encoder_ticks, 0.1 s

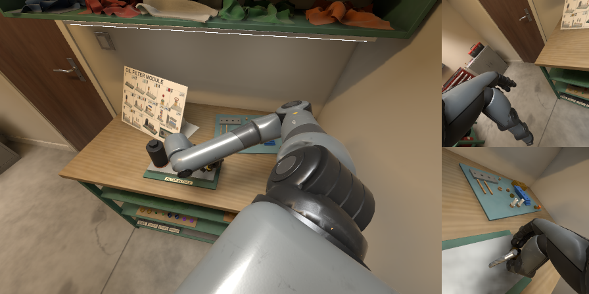R joints 31 70 -59 125 55 -114 171, 410 -327 49, 1 0 -100, -34 -94 0, 35, tips 14 21 123, 26 70 124, 6 76 124, -13 42 61. L joints 20 47 -6 128 39 -97 36, 541 273 255, 0 0 -100, -100 0 0, 96, tips 17 13 122, 29 -106 123, 6 -107 125, -18 -107 121. Torso joints 730. Base. Head -48 48. Camera 101 -58 623, 45 -50 -74, -74 -67 0
2405,2839,1373,3474,2671,753,3994,35,14,21,123,26,70,124,6,76,124,-13,42,61,2274,2586,1974,3507,2495,944,2459,96,17,13,122,29,-106,123,6,-107,125,-18,-107,121,730,0,0,2048,1501,2595

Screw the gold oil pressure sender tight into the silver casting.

2406,2840,1375,3474,2675,750,3994,43,19,17,124,26,73,124,6,78,125,-13,41,66,2277,2586,1972,3505,2495,944,2459,96,17,13,122,29,-106,123,6,-107,125,-18,-107,121,730,0,0,2048,1502,2595
